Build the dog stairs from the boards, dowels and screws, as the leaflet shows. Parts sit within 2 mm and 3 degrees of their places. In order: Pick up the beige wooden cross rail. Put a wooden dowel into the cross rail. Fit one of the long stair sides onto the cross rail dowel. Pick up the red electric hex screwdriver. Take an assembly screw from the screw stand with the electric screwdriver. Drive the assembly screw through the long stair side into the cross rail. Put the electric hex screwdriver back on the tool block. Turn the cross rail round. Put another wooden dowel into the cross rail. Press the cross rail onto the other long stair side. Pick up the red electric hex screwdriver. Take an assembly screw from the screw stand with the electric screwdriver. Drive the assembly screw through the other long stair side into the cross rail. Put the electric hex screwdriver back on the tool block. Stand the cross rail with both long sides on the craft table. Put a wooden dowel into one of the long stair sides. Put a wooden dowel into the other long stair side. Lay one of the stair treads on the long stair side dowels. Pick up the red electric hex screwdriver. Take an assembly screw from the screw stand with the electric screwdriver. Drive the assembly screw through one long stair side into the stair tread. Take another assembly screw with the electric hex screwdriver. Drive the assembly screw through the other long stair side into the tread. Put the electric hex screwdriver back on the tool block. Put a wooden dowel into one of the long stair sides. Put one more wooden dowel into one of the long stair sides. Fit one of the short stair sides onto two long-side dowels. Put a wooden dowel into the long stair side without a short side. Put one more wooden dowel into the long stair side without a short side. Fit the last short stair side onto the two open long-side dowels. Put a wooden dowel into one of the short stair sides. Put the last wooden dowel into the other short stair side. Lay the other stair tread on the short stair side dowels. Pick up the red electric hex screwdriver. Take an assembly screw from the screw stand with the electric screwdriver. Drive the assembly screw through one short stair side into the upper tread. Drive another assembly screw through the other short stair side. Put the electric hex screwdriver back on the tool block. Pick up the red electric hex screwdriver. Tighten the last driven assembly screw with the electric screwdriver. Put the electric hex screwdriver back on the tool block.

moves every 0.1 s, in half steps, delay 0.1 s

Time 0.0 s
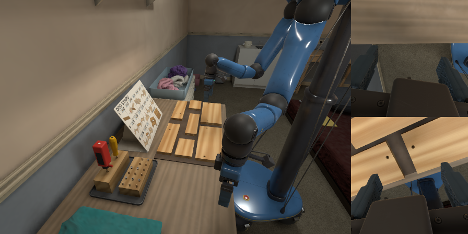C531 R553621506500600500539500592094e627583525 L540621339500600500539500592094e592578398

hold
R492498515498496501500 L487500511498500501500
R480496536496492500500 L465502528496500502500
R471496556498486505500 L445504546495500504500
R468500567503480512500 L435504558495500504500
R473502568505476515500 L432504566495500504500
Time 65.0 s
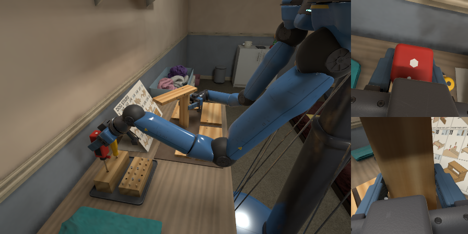C531 R514630498428500431431500572072e602606478 L422613387424564515519500598046e540600361

hold
hold
L500506500
L502516499
L502522499
L501524502
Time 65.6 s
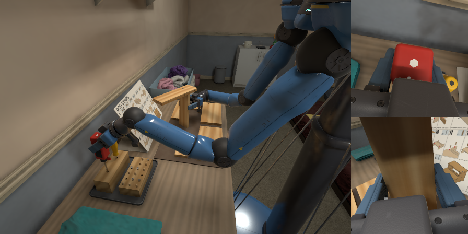C531 R514630498428500431431500572072e602606478 L422616387424564515519500598046e541601360

L501530502
L502534499
L502530499
L502524499
L503512501
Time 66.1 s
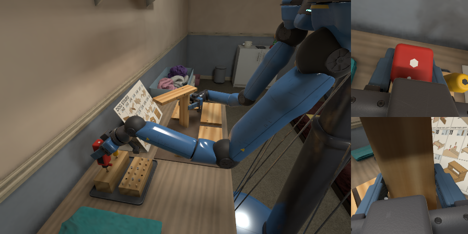C531 R514630498428500431431500572072e602606478 L422625387424563515519500598046e543602360

hold
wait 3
L500498500
L500498500502500499534
hold
L501498502500500500500
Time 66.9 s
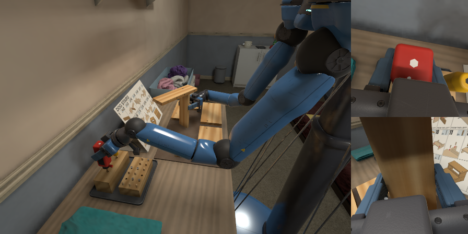C531 R514630498428500431431500572072e602606478 L422626387424564515519500598046e543602360

hold
hold
hold
hold
hold
hold
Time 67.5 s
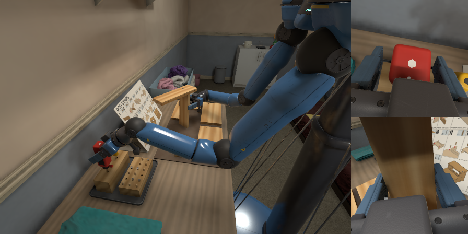C531 R514630498428500431431500572072e602606478 L422625387424564515519500598080e543602360

hold
R500476500 L518484496
R500452500497500499500 L539468493
R502448499490500494500 L552458488
R505462497482500486500 L557460486499500498460
R504480500476502483500 L563486479498500492460
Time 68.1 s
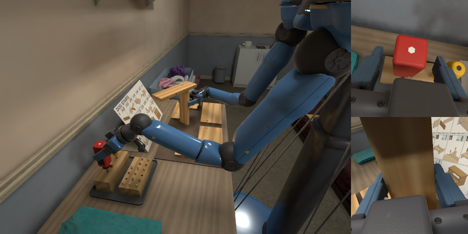C531 R514622498428501431431507572072e603607475 L430619385424564515519500598080e550605358

R503494501474502479500 L568516474497498484460
R502502499474500477500 L567544468496498478500
R502502499472500478500 L567562464496498473460
R502502499472502478500 L566568462494496469461
R504500498474502479500 L566568462494496469500
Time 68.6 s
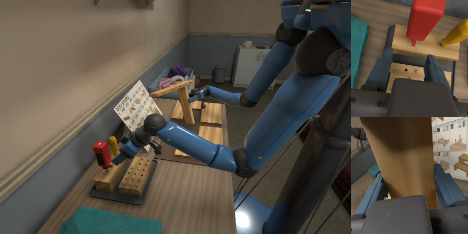C531 R515622498427500432436536568072e604607475 L446625378435575512518500598044e559608356

R504500500474500479500 L554566470496498478500
R504502500472500478500 L539564479497500484500
R502502499472500478500 L522558490497500490500
R502502499474500479500 L509548496
R502500499474502479500 L504528498
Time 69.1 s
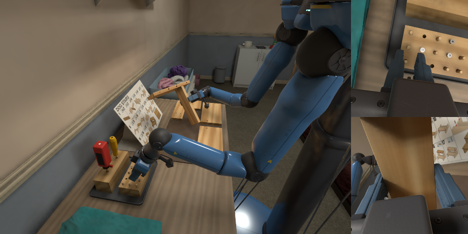C531 R515623498426500433450566555072e605607474 L459643371450586508516500599019e565610354

R504500498473502480500 L502508499
R505502497473500480500
R504502498474500477500
R502502499474502477500
R504502498473502480500
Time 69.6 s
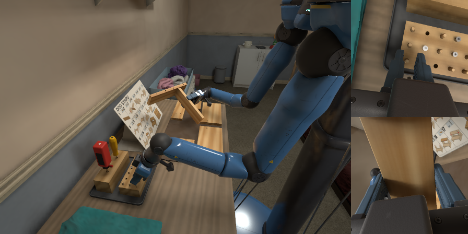C531 R516624498425500434471589534072e605608473 L459647371450586508516500599019e566610353

R504502498473500480500
R504500500473500480500
R504500500473502480500
R504502498473502480500
R502500499473502480500
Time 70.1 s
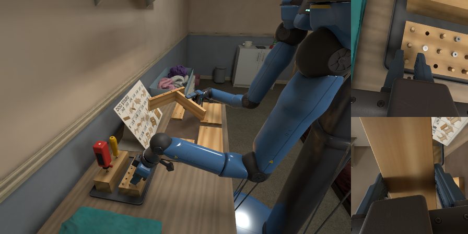C531 R517625498424500435490599511072e606608472 L459647371450586508516500599019e566610353

R502500499475500481500
R502500499486500489500
hold
hold
hold
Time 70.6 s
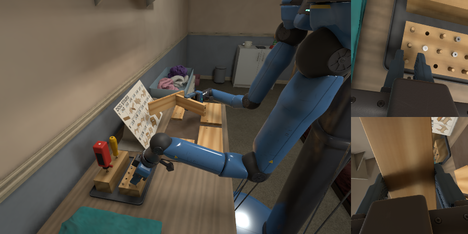C531 R517626498424500436505600495072e607608472 L459647371450586508516500599019e566610353

hold
R502496499
R502496499498500501500
R502496499
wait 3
R502498499489500492500
R504500498476502483500
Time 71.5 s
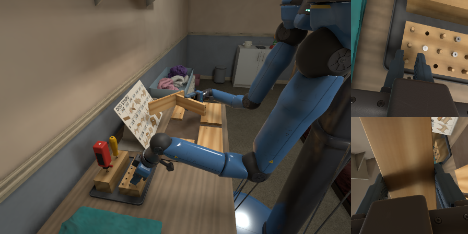C531 R517626498424500436506600493072e607608472 L459647371450586508516500599019e566610353

R504502498473502480500
R504502498473500480500
R504502498473500480500
R502502499473502480500
R504502498473502480500
